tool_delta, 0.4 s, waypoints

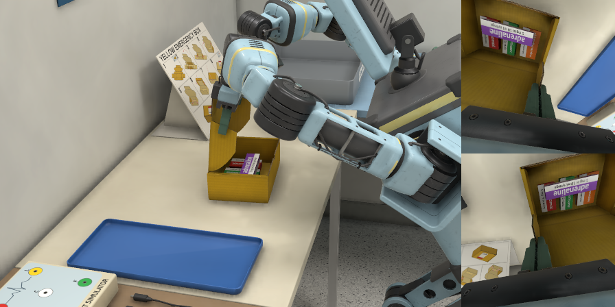R -6 645 1727, -24 97 4, -15 0 -99, 2. L -44 642 1516, -24 97 5, -17 1 -99, 2. Base. Camera 1690, -2 42 91, 100 4 0

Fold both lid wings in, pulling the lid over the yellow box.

R547504519500458507498 L547503519499458493498 B500500500
